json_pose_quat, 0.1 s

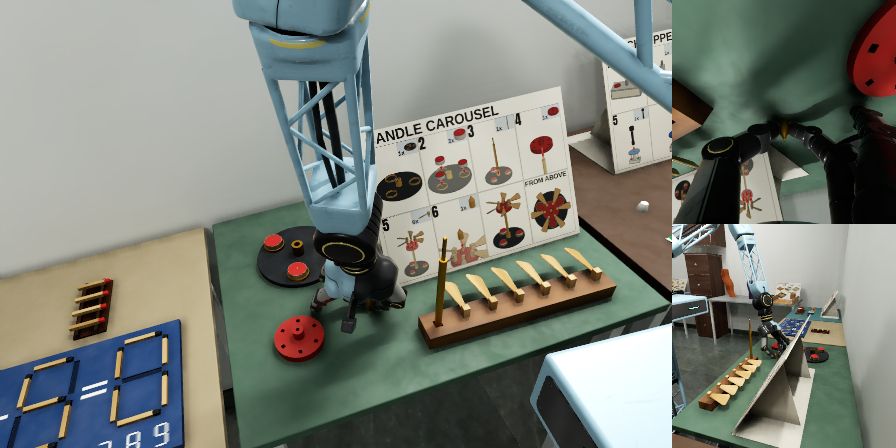R 504 314 26, 31 -13 -94, 49 87 4, 9, tips 0 -17 175, 30 94 177, 0 15 177, -30 96 176. Camera -7 419 653, 76 -9 -64, -20 -97 -10
{"arm": {"position": [0.504, 0.314, 0.026], "rotation": [0.167, 0.255, 0.952, -0.023], "gripper": 0.009, "thumb": [0.000, -0.017, 0.175], "index": [0.030, 0.094, 0.177], "middle": [0.000, 0.015, 0.177], "ring": [-0.030, 0.096, 0.176]}}

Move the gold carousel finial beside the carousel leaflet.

{"arm": {"position": [0.506, 0.314, 0.027], "gripper": 0.000, "thumb": [0.000, -0.018, 0.175], "middle": [0.000, 0.014, 0.177], "ring": [-0.030, 0.095, 0.176]}}
